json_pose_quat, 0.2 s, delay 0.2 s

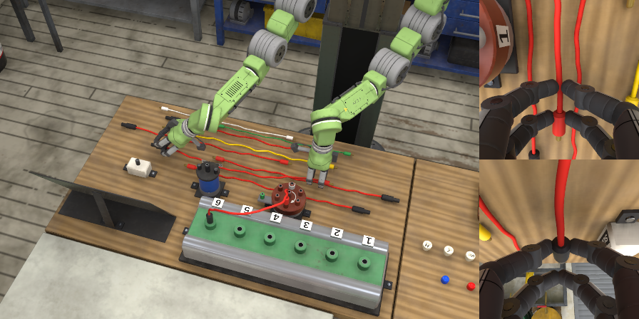R 539 -537 882, 0 -71 -71, 100 -1 0, 12, tips 18 -11 146, 18 16 146, -18 4 146, -18 -6 145. L 534 -20 874, 6 0 -100, -100 2 -6, 1, tips 19 9 145, 18 -8 145, -18 -11 146, -18 13 146. Base. Camera 1533 69 2252, -58 -20 -79, -29 96 -2
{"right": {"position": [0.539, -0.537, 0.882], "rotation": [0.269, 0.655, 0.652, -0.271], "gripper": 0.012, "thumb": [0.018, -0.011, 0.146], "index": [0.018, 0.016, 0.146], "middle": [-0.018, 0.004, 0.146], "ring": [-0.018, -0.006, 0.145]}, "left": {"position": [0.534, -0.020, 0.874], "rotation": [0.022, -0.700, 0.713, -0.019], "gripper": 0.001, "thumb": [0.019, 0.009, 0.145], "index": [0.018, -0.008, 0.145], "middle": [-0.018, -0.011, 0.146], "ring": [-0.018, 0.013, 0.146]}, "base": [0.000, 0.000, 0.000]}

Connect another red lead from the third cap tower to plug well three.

{"right": {"position": [0.535, -0.526, 0.905], "rotation": [0.262, 0.664, 0.651, -0.258], "gripper": 0.000, "thumb": [0.018, 0.009, 0.135], "index": [0.018, -0.016, 0.128], "middle": [-0.018, -0.027, 0.126], "ring": [-0.018, 0.023, 0.127]}, "left": {"position": [0.534, -0.016, 0.893], "rotation": [0.022, -0.700, 0.714, -0.022], "gripper": 0.000, "thumb": [0.019, -0.018, 0.128], "index": [0.018, 0.031, 0.117], "middle": [-0.018, 0.032, 0.116], "ring": [-0.018, -0.030, 0.116]}}
